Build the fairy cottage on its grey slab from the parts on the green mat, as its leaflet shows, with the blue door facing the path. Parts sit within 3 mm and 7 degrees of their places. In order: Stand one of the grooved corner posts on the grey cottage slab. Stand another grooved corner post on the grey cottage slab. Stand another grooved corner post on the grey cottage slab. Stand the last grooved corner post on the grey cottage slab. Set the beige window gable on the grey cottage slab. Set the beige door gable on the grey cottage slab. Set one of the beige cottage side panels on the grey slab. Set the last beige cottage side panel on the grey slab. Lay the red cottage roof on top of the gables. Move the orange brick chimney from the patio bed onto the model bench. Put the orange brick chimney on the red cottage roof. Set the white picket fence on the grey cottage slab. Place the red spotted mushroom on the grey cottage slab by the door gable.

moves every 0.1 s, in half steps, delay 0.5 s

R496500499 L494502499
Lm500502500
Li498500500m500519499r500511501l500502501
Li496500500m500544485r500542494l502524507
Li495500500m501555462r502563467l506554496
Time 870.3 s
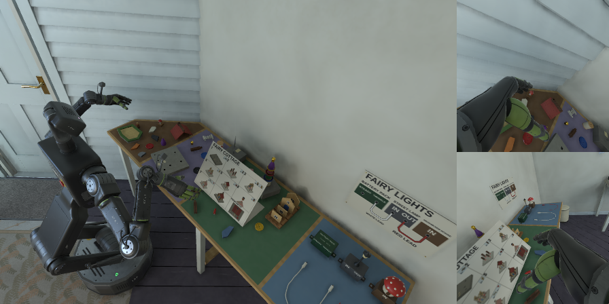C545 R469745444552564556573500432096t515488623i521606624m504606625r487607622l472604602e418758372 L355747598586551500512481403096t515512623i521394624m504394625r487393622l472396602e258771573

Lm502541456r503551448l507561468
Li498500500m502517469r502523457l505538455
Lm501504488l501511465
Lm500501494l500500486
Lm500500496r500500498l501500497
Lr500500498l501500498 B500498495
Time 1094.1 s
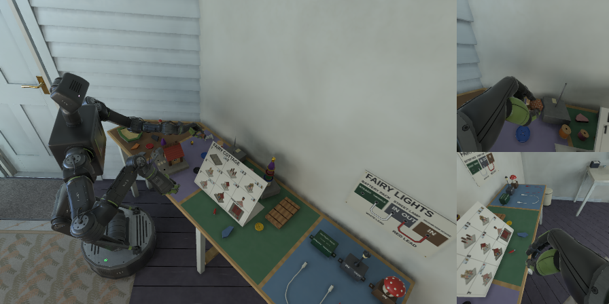C545 R452744440535579550563520425006t515537624i524557626m506557625r490540566l479539560e386716369 L473774558575564484465519408005t515467624i516438626m507455563r490457556l478459551e363776579

L463566406495516505500e493518452
L459566407495516505500e491516452
L457564407497516506500e491516452
L454562411497516506500e491514452
L455556421497516504500e492512456
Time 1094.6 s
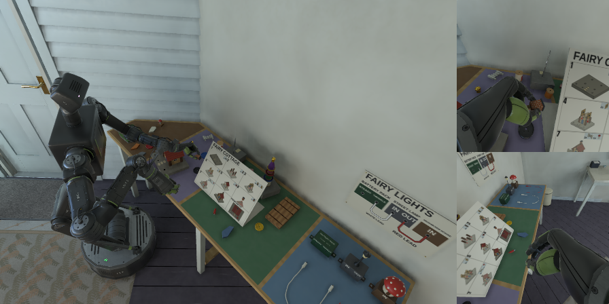C545 R452744440535579550563520425006t515537624i524557626m506557625r490540566l479539560e386716369 L467793531568566469452508412005t515467624i515438625m507455563r490457556l478459551e360784568

L461546432497514504500e494508461
L470534453499510504500e501504468
L480522469500506502500e505500477
L490512488
L494504497
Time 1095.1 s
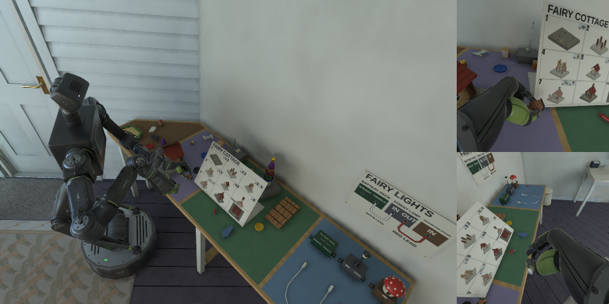C545 R452744440535579550563520425006t515537624i524557626m506557625r490540566l479539560e386716369 L457811505559569457440502420006t515467624i515438625m507455563r490457556l478459551e355789557

hold
hold
hold
hold
L498498502
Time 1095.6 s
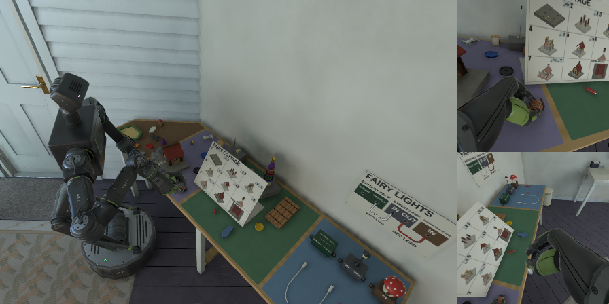C545 R452744440535579550563520425006t515537624i524557626m506557625r490540566l479539560e386716369 L450819492554570452434500425006t515467624i515438625m507455563r490457556l478459551e352791552

hold
L498498502
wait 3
L496504501
L496508501498502498500
L496512501
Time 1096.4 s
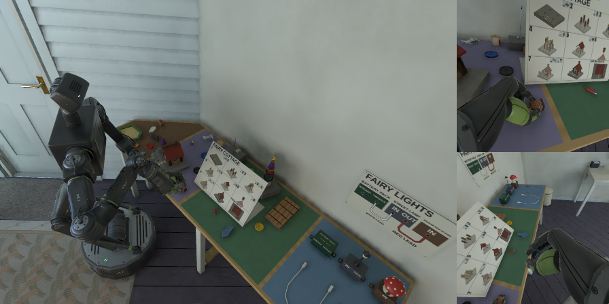C545 R452744440535579550563520425006t515537624i524557626m506557625r490540566l479539560e386716369 L450818492554570452434500425006t515467624i515438625m507455563r490457556l478459551e352791552

L496512501
L498512502
L498512502
L498510502
L498506502
L497508504
L498500502
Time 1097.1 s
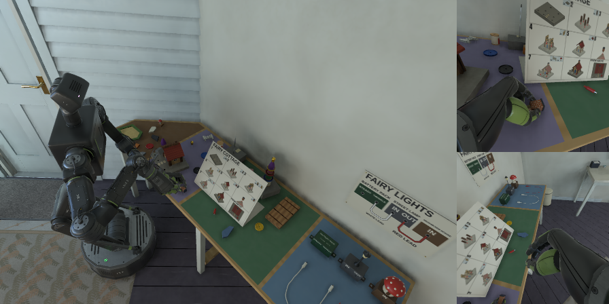C545 R452744440535579550563520425006t515537624i524557626m506557625r490540566l479539560e386716369 L450820492554569451433500426006t515467624i515438625m507455563r490457556l478459551e351791553

hold
hold
R496500501
hold
hold
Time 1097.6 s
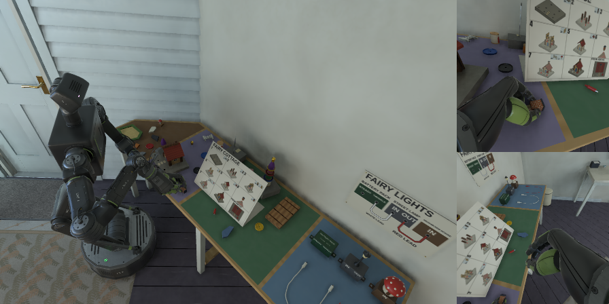C545 R452744440535579550563520425006t515537624i524557626m506557625r490540566l479539560e386716369 L450822492554568451433500426006t515467624i515439625m507455563r490457556l478459551e351791552

Lt502487496i502513496
Lt500498499i500502499
Lt500502500i500498500
Lt500504500i500496500
hold
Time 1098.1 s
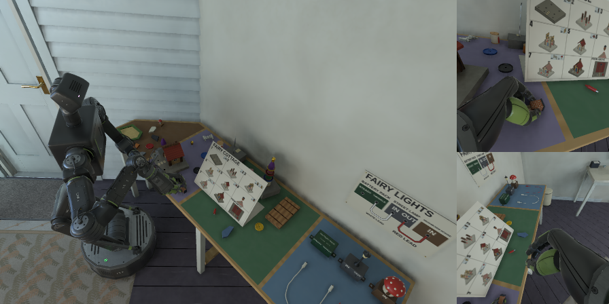C545 R452744440535579550563520425006t515537624i524557626m506557625r490540566l479539560e386716369 L450821492554569451433500426006t516468624i515438625m507455563r490457556l478459551e351791552

hold
Lt500502500m500500502r500501502l501502502
Lt500501500m500502507r500502506l500502505
Lt500504500i500496500m500501508r500502504l500501504
Lm500499505r500503504l500501503
Lm500499504r500502504l500500502
hold
Lt500503500i500498500l501500502
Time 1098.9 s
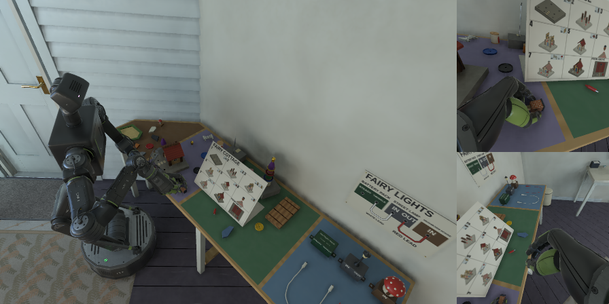C545 R452744440535579550563520425006t515537624i524557626m506557625r490540566l479539560e386716369 L450822492554569451433500426013t515472624i515434625m507455563r490457556l478459551e351791552

Lm500500502r500499502
Ll501500502
Ll500500502
L495500503
L495498503
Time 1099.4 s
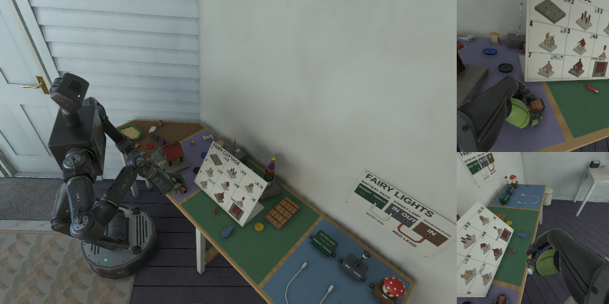C545 R452744440535579550563520425006t515537624i524557626m506557625r490540566l479539560e386716369 L450821492554569451433500426018t515476624i515430625m507456572r490461564l478461557e351791552

L495492505
L493482507
L490468513500498500500t500499500
L489450521499496504500
L494432529499496508500t500498500i500502500e525488510
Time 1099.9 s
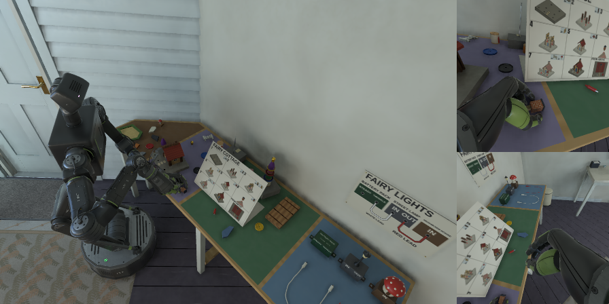C545 R452744440535579550563520425006t515537624i524557626m506557625r490540566l479539560e386716369 L450821492554569451433500426022t515479624i515428626m507456574r490460566l479461559e351791552

L502414543499494510500t501492498i501509498m500501499r500500499l500500499e539480512
L508406554498492512500t500499500i500501500m499500501r500500501l501500500e547476511
L515406565498492512500t500493499i500507499m500500499r500500499l500500499e553470512
L519408576498492512500t499501501i499499501m500500501r500500501l500500501e554466518
L518414583499492508500t500496499i500505499m500500499r500500499l500500499e551464526
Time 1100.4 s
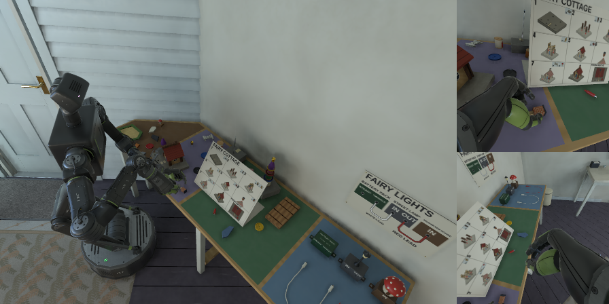C545 R452744440535579550563520425006t515537624i524557626m506557625r490540566l479539560e386716369 L448812496553570452434498425021t515478624i515428626m507456574r490460566l479461560e350792554

L513420591501494504500t500501501i500500501m500500501r500500501l500500501e548456545
L508426596506496501500t500497499i500504499e541450563
L506428600508496499500t500501501i500500501e532452561
L499434603508496497500t500496499i500504499l501500500e516460555
L493440604511498495500t500500501i500499501e504464555
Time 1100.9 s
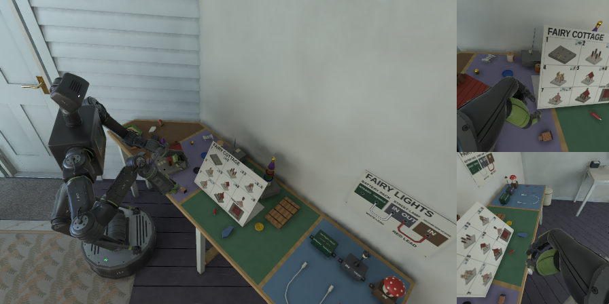C545 R452744440535579550563520425006t515537624i524557626m506557625r490540566l479539560e386716369 L452788512549574454441490420012t515473624i515434625m507456574r490460566l478461559e359786561

L486442607515500494500e493466560
L481446606517502492500e485468560
L475448605520502491500e475468563
L466454606520504491500e465468564
L458456605522506491500e452468564
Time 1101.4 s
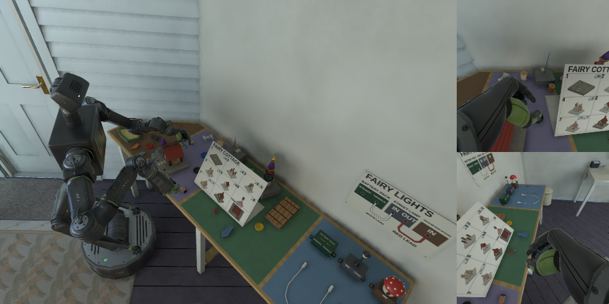C545 R452744440535579550563520425006t515537624i524557626m506557625r490540566l479539560e385716369 L454768538551577461444496417008t515470624i516437625m507456574r490460566l479461560e365775577

L451460604524506489500e438468564
L443462601526506490500e426464562
L436470596528508490500e411460558
L430474593530508490500e395452554
L429482585527508492500
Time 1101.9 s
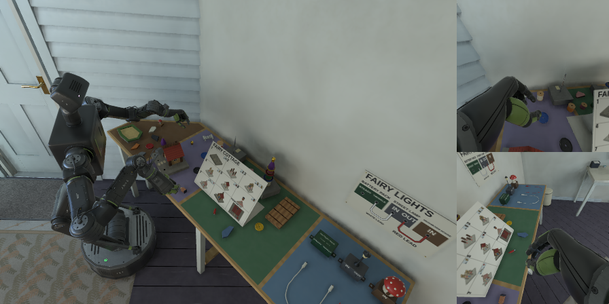C545 R452744440535579550563520425006t515537624i524557626m506557625r490540566l479539560e385716369 L448754567556578473442514420010t515471625i516436626m507456574r490460566l479461560e356767597

L438490566521506495500
L446496551515504496500
L451498543515506496500e432458508
L452500538515506496500e444488496
L452502536512506498500e458526484
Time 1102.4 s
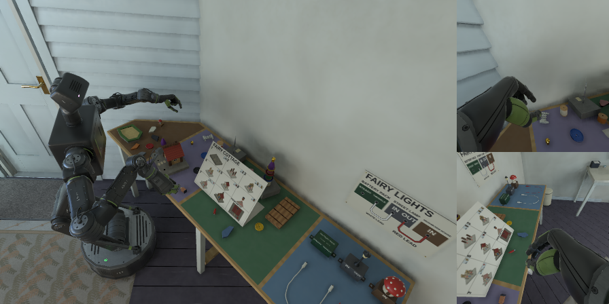C545 R451744440535579550563520425006t515537624i524557626m506557625r490540566l479539560e385716369 L433744594562578489439539431010t515471625i516436626m507456574r490460566l479461560e329755615

L452502536512506498500e465546475
L450498537515506496500e466544471
L444500540517506496500
L444504540517506496500
L455504532512504498500
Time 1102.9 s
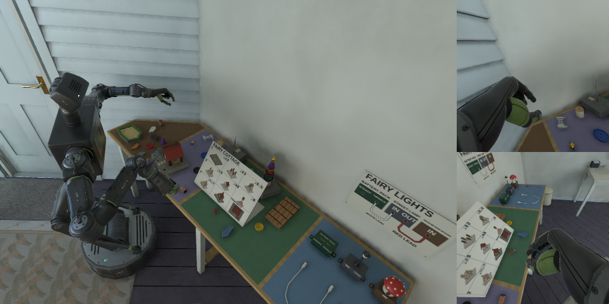C545 R452744440535579550563520425006t515537624i524557626m506557625r490540566l479539560e385716369 L420742606564576497437551441010t515471625i516436626m507456574r490460566l479461560e304743619

L471504522508502499500
L484502510
hold
hold
hold
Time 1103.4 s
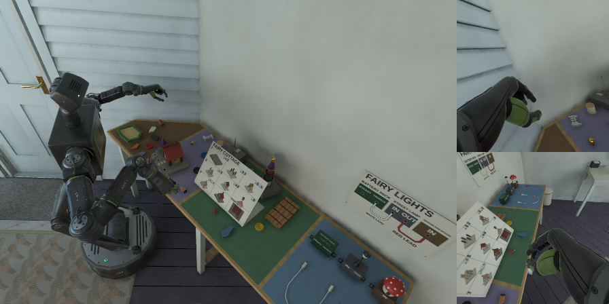C545 R451744440535579550563520425006t515537624i524557626m506557625r490540566l479539560e385716369 L407742616567574504436560452010t515471625i516436626m507456574r490460566l479461560e290756609

Ri500501500
Rt500491502i500511502m499494495
Rt499475503i497528503m499485479
Rt500463501i495538500m500484461
Rt500462497i492534496m501494458
Rt501474495i495522495m501501474
Ri496510497m500502490
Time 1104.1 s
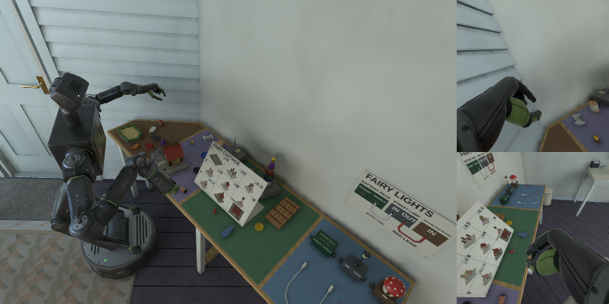C545 R452744440535579550563520425006t515537624i524557626m506557625r490540566l479539560e385716369 L405742617567574506436562454010t515471625i516436626m507456574r490460566l479461560e287757606

Ri498504499m500501496
Rt500498500
hold
hold
hold
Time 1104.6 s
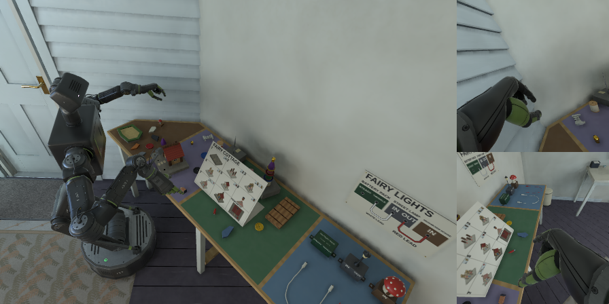C545 R452744440535579550563520425064t515493625i517602625m506542578r490540566l479539560e385716369 L405742617567574505436562454010t515471625i516436626m507456574r490460566l479461560e287757606

hold
hold
hold
R503506505498496502500t500502501i500499500
R509516507495488505500t500507501i500495501
